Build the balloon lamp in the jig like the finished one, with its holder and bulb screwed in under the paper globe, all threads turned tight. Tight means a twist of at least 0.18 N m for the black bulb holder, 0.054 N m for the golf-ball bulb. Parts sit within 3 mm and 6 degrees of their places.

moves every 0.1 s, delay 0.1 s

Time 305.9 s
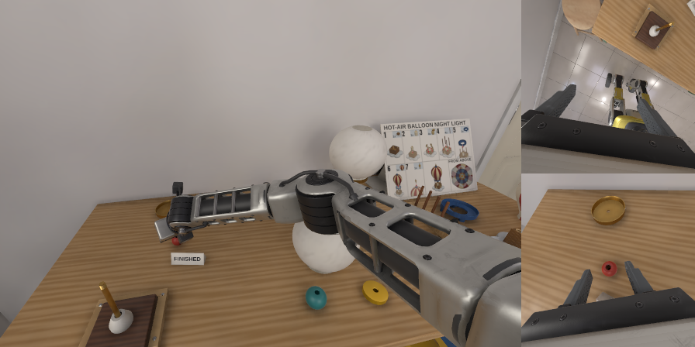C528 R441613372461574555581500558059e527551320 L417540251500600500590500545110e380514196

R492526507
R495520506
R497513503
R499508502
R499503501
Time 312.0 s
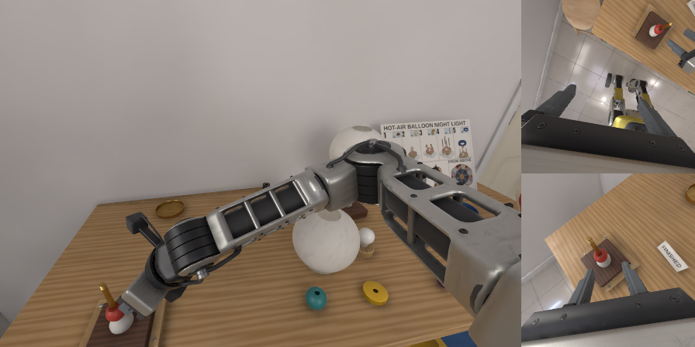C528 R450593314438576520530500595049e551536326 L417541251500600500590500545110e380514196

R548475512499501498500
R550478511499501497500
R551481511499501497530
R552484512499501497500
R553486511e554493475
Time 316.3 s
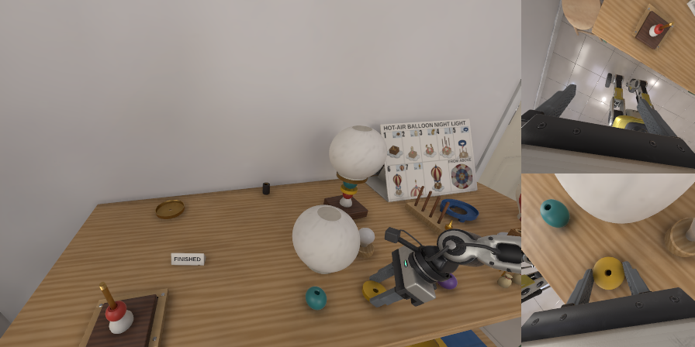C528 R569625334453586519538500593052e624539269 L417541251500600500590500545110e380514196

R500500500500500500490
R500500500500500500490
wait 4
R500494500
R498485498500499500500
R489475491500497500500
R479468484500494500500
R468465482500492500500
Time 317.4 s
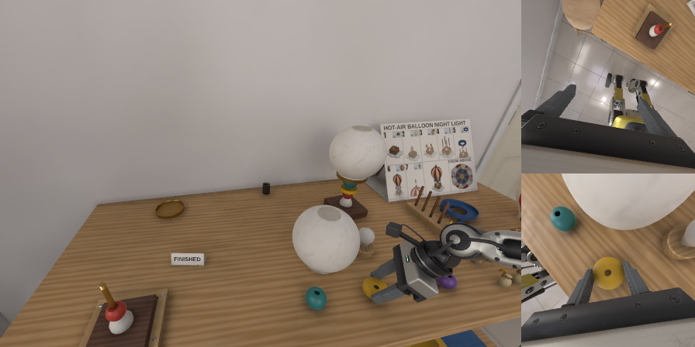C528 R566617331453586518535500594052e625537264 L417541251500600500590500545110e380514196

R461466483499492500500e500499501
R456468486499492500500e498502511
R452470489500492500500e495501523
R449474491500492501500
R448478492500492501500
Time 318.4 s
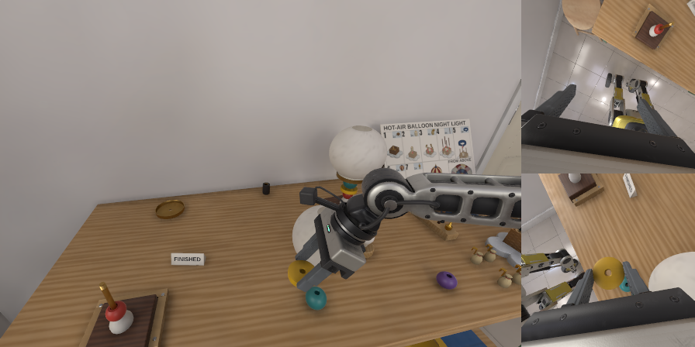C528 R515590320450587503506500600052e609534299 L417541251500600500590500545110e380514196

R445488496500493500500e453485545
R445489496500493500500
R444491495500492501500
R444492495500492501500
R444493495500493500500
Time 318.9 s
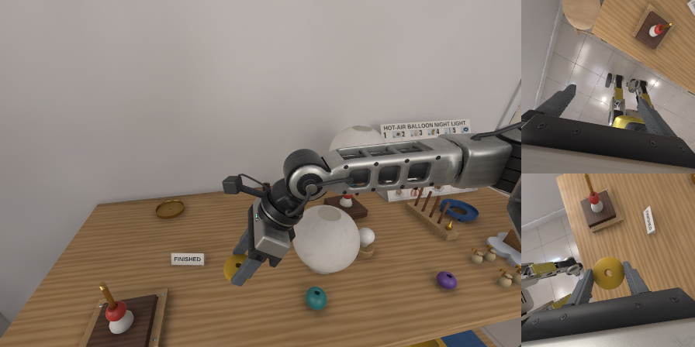C528 R485584318450586495491500600052e581528320 L417541251500600500590500545110e380514196

R444494495500493500500
R444495495500493501500e445496513
R445496495500493501500e445497508
R445497495501493501500e443498503
R444499495501493501500
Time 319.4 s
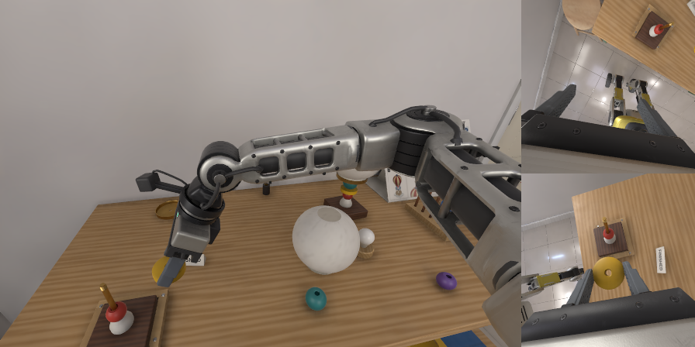C528 R455582315451587489478501598052e550527326 L417541251500600500590500545110e380514196

R446501495500494501500
R455505495500495500500
R466507496500496500500
R482505498
R495502500500499501500
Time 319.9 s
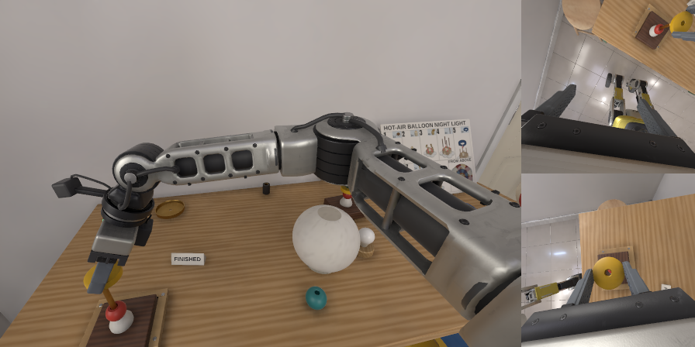C528 R431583312453587484469501595052e529530323 L417541251500600500590500545110e380514196

hold
R501500501
R500501501
R500504501
R500507500
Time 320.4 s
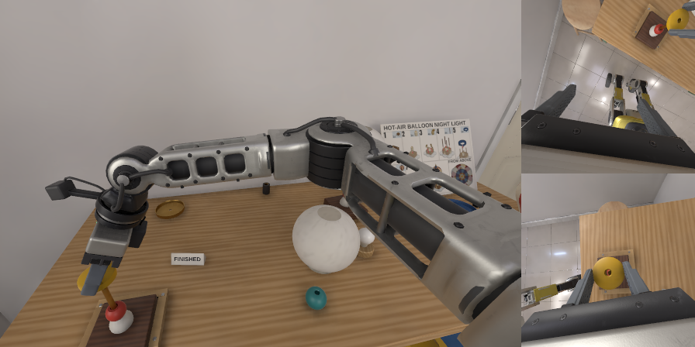C528 R431584312452586484468500595052e529531323 L417541251500600500590500545110e380514196

R500509500
R500509500
R500513500
R500518500
R501521500
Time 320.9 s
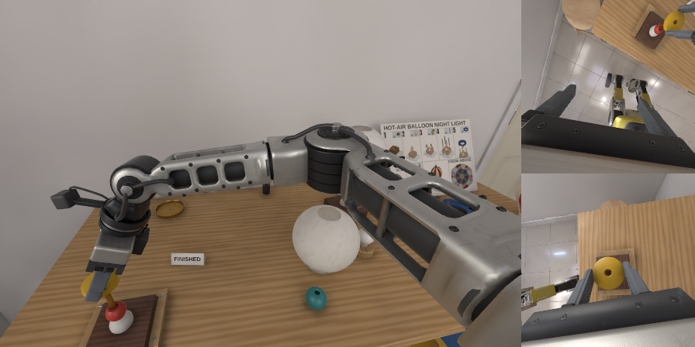C528 R431589312452586484468500595052e529534323 L417541251500600500590500545110e380514196

R500522500
R500524500
R500523500
R500518500
R500511500501500500517
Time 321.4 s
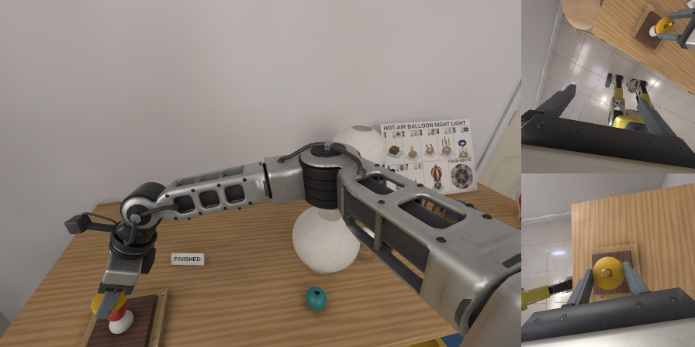C528 R431601312452586483468501595052e528540322 L417541251500600500590500545110e380514196

R500505500
hold
hold
hold
hold
R507488502
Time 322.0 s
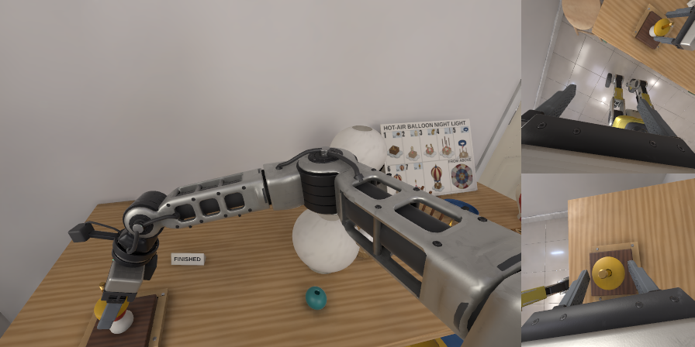C528 R431604312452586484468500595069e528541322 L417541251500600500590500545110e380514196

R515478505500501500500
R528483508500505500500
R540495508500509500500
R549505509499512500500e548490508
R553509509499514500503
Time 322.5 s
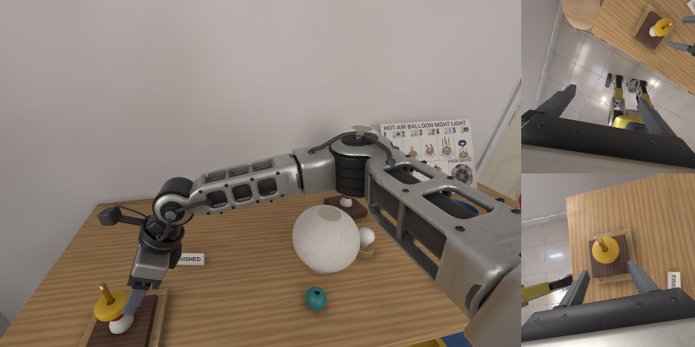C528 R448598316450586490480500598069e545535326 L417541251500600500590500545110e380514196

R555512508500515500500
R555512507500515499500
R555512507500515499500
R556511506500515499500
R556511506500515500500
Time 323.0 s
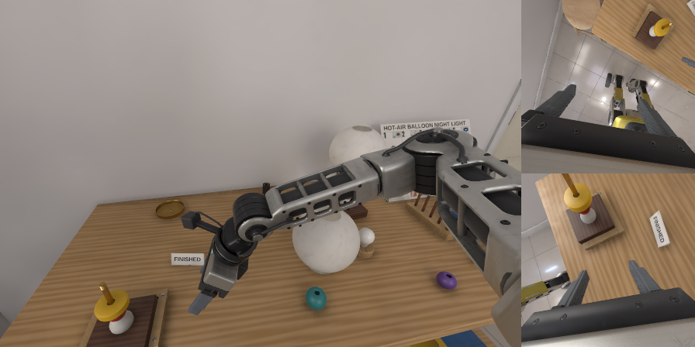C528 R478604320450586504508500600072e574535323 L417541251500600500590500545110e380514196

R556510506500516500500e551502478
R556509505500516500500
R556508505500517499500
R557508505499517499500
R557507505500517500500
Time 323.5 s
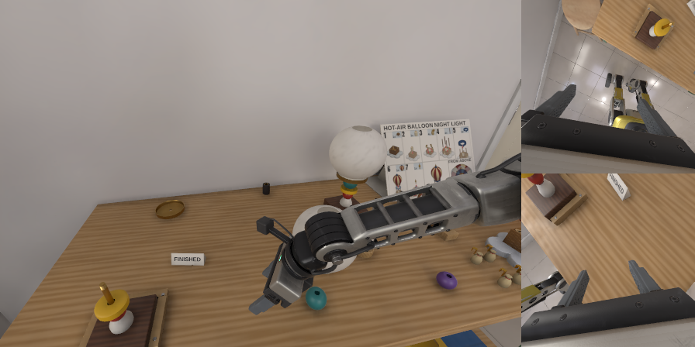C528 R508609323453586519538500593072e602537307 L417541251500600500590500545110e380514196

R557507505500518500500
R556506506500517499500
R547506507500515499500
R534505508500511500500
R518503505500506500500
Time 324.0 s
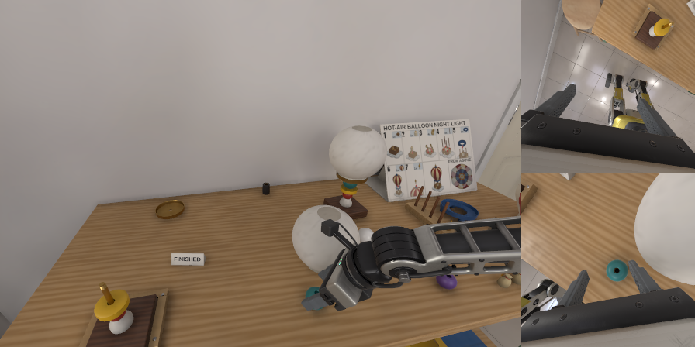C528 R534612326460586532562500578072e618536285 L417541251500600500590500545110e380514196

R506501502
hold
hold
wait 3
R497512502
R494524504
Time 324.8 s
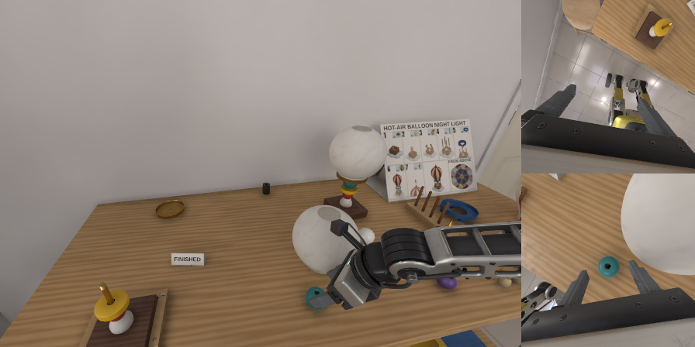C528 R536613327461586533564500577072e618537285 L417541251500600500590500545110e380514196

R494526504
R495519503
R497512502
R499508501
hold
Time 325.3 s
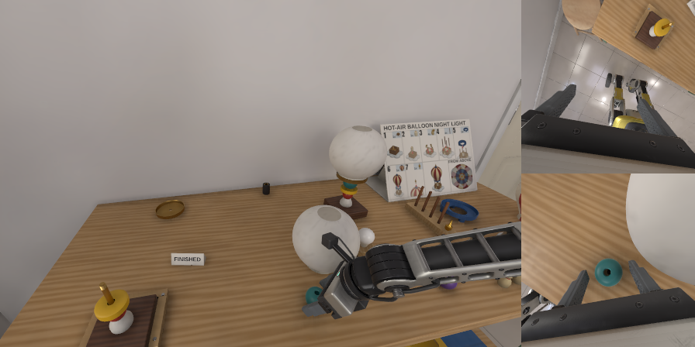C528 R533623328461586532564500577072e614539292 L417541251500600500590500545110e380514196

hold
hold
R500500500500500500460
R500500500500500500460
R500500500500500500460
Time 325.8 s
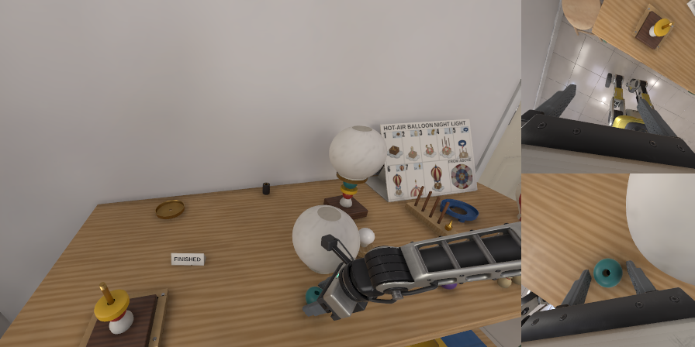C528 R533624328461586532564500577046e613539293 L417541251500600500590500545110e380514196

R500500500500500500490
R500500500500500500490
R500500500500500500490
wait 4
R500493500
R497486500
R482481499
R466479497
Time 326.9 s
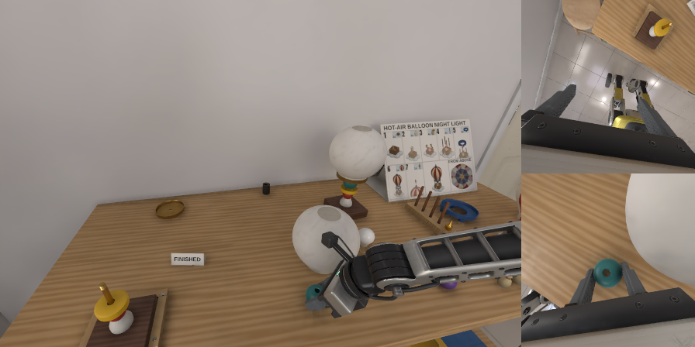C528 R532620328461586533564500577046e613538293 L417541251500600500590500545110e380514196

R456478496500499500500e475498534
R452478495
R450478495500499500500
R449479494
R449479494500499500500
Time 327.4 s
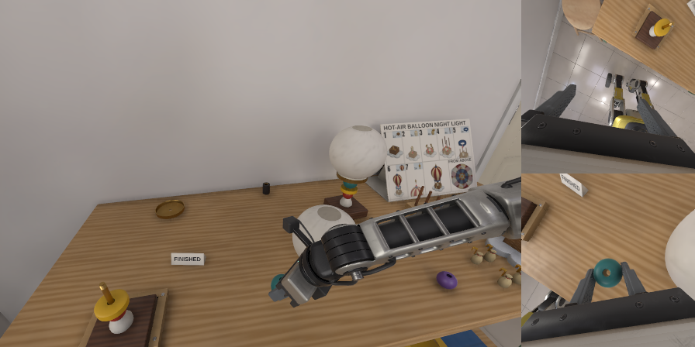C528 R507608326460586532563500578046e595537312 L417540251500600500590500545110e380514196

R450479493e450491530
R450479493
R450479493500499500500
R450479493
R450479493500499501500e449490510
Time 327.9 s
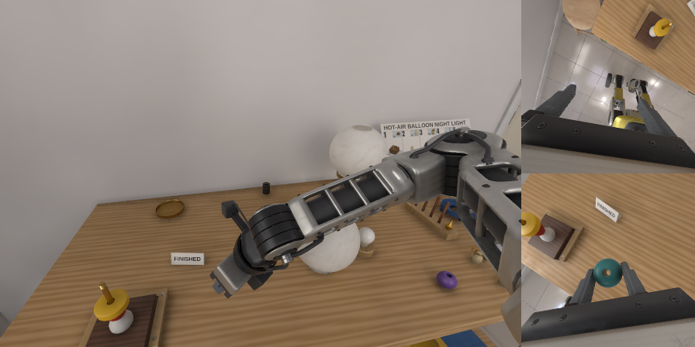C528 R480597322460586531562500579046e567533325 L417540251500600500590500545110e380514196

R449479492500499501500e449489506
R449479492e449488502
R450480492500499500500
R450481491
R450483490500499501500
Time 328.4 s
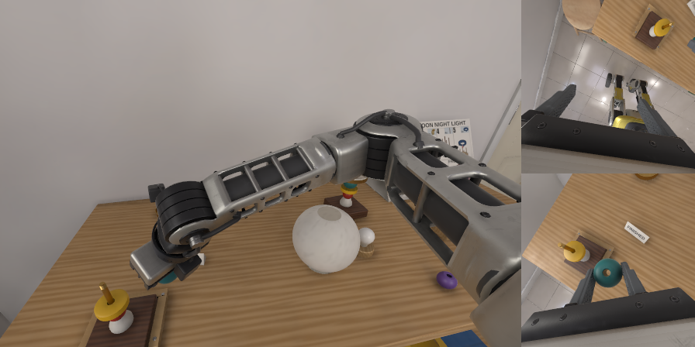C528 R453586318460586530561500580046e539527325 L417540251500600500590500545110e380514196

R451485491
R458492492
R469501494501499500500
R484503497
hold
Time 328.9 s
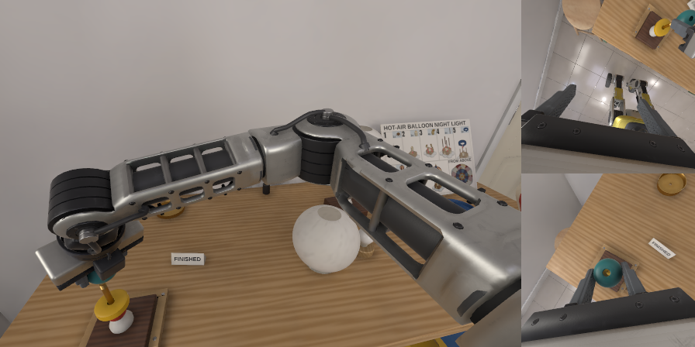C528 R431582313460586530559500580046e521527320 L417540251500600500590500545110e380514196

R501500500
hold
hold
hold
R500504500
R500508500
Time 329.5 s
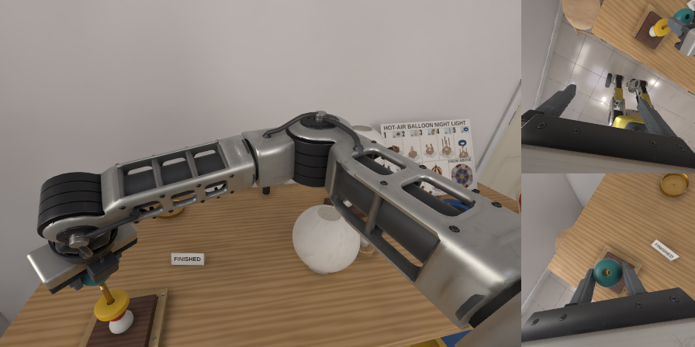C528 R431582313459586531559500580046e522528320 L417540251500600500590500545110e380514196

R500510499
R500509499
R500513500e500502500
R500518500e499507500
R500523500e499511500
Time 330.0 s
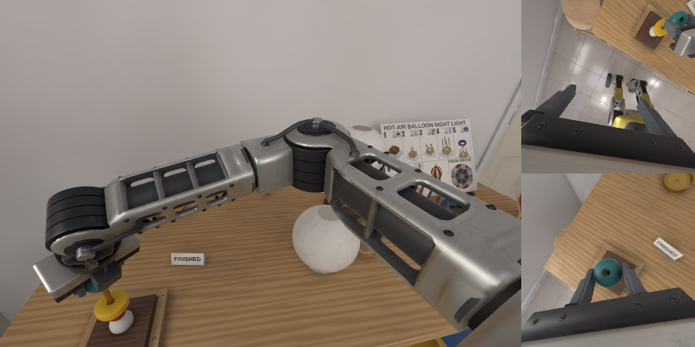C528 R431588313459586530559500581046e521531320 L417540251500600500590500545110e380514196

R500526500
R500520501
R500512500500500500516
R500505500
R500502500
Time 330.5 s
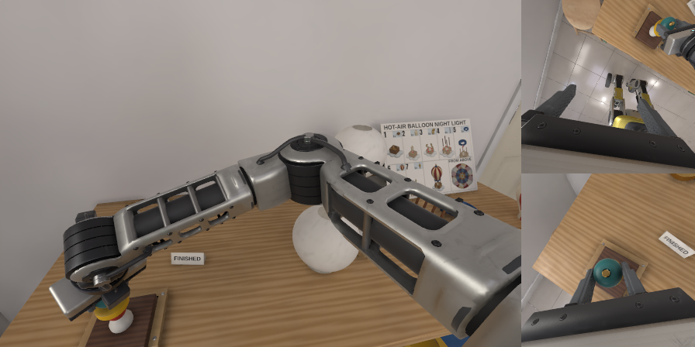C528 R431598313459586531559500580061e520535319 L417540251500600500590500545110e380514196

hold
hold
hold
R506488496
R513477494500501500500
R523477505500503500500
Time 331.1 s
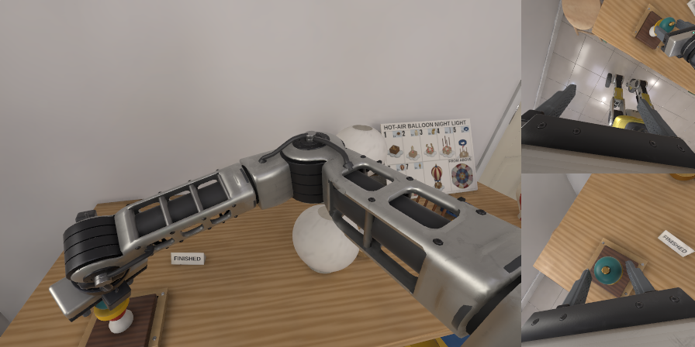C528 R434593312459586531560500580062e522532320 L417540251500600500590500544110e380514196

R531484519500506501500
R536491530501508501500
R539496536501509501500e539494509
R541499539501509501500
R541501539501510501500
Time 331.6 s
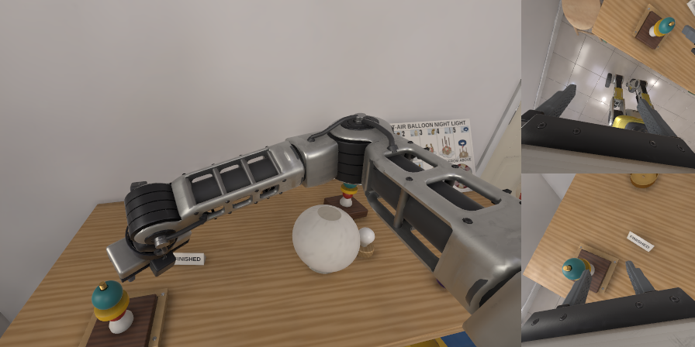C528 R453589328462585537570500571062e542529326 L417541251500600500590500545110e380514196

R541503538501510501500
R541502538501510501500
R542503538501509500500e538500497
R542503538502509500500e536499496
R542503537502510501500e535501494
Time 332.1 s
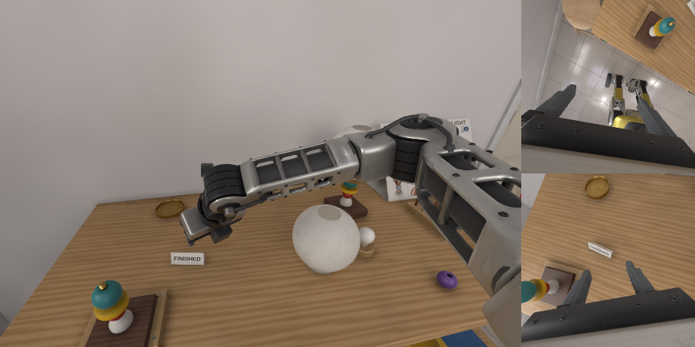C528 R475590348468583545582500557062e564530325 L417540251500600500590500545110e380514196

R543503536502511501500e532502493
R544504535501510500500e532504491
R544502535502510501500e530502490
R545504534502511501500e529502489
R544501533502510500500
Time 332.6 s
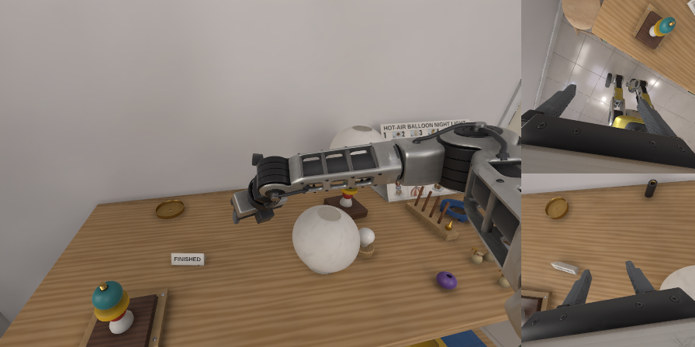C528 R499592367476581553592500540062e580532320 L417541251500600500590500545110e380514196

R539502526501509500500
R531502519501507500500
R517501511501504500500
hold
hold
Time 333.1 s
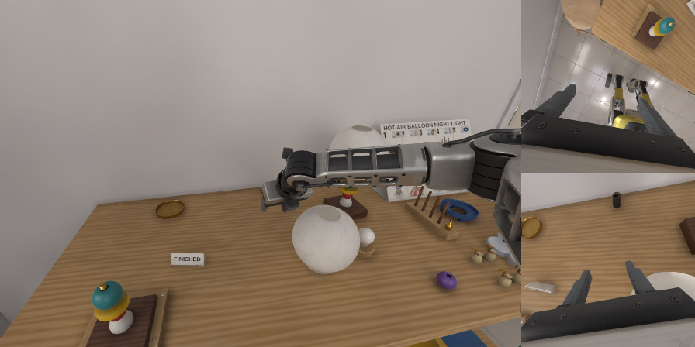C528 R512592376482580557595500531062e587533317 L417541251500600500590500545110e380514196

hold
hold
B500500506
B500500516
B500500528
B500500539
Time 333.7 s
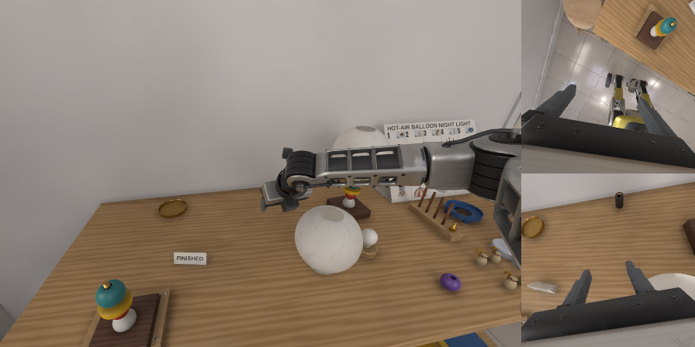C528 R512592376482580557595500531062e586533318 L417541251500600500590500545110e380514194

R499499500 B500500550
L499500499 B500500559
R499500500 B500500566
R499500500 L500500499 B500500571
B500500576
